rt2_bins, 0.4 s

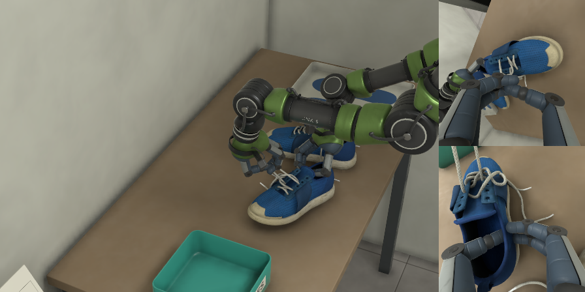R 500 38 53, 37 55 -75, 82 -58 -3, 0, tips 0 -13 126, 12 1 126, -12 7 130. L 537 161 144, -30 -44 -85, 66 54 -52, 0, tips 0 -3 126, 12 2 129, -12 -5 136. Base. Camera 23 1438 1213, 37 -72 -59, -89 -45 -1

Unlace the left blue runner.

0 128 128 128 128 128 128 255 128 128 128 128 128 128 128 128 128 128 128 128 128 128 128 255 128 128 128 128 128 128 128 128 128 128 128 128
